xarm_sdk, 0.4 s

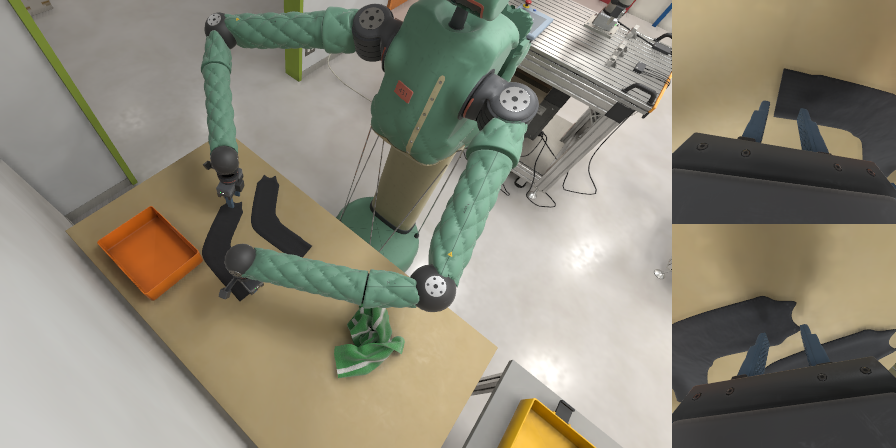R 657 -337 849, 3 2 -100, -89 -45 -3, 45. L 839 -50 849, 0 -4 -100, -6 -100 4, 40. Base. Camera 1015 335 1924, -44 -27 -86, -66 74 10
right.set_servo_cartesian([656.6, -337.3, 848.9, -178.0, 0.1, -63.0])
right.set_gripper_position(344)
left.set_servo_cartesian([838.6, -49.5, 849.3, 177.7, 0.0, -3.4])
left.set_gripper_position(307)
base.move(0.0, 0.0, 0.0)

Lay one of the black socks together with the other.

right.set_servo_cartesian([662.7, -334.3, 840.2, -177.6, -0.1, -63.5])
left.set_servo_cartesian([839.4, -46.5, 839.8, 177.7, 0.0, -3.3])
